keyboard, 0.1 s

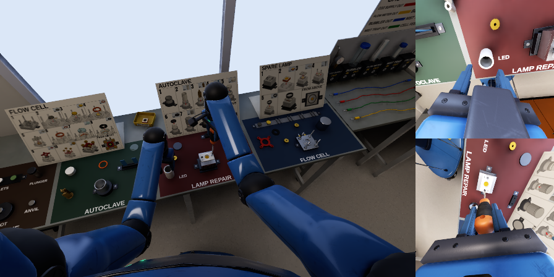R 26 665 481, 0 100 0, -62 0 78, 32. L -187 798 405, -1 100 0, 99 1 -10, 56. Base. Camera 910, 0 82 57, 100 0 0

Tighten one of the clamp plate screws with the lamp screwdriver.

R> a1 w1 q13 x31
